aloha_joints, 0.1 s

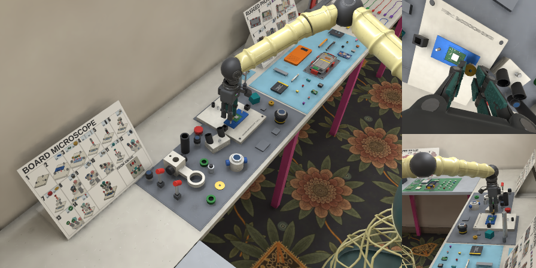R joints 112 52 53 93 -77 -70 -127, 793 -384 79, 0 0 -100, 31 95 0, 23. Torso joints 579. Camera 677 793 1204, 13 -67 -73, -98 -20 0
[1.947, 0.903, 0.918, 1.622, -1.344, -1.214, -2.221, 0.21, 0.579]

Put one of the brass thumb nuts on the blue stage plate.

[1.944, 0.903, 0.915, 1.624, -1.346, -1.209, -2.219, 0.14, 0.579]
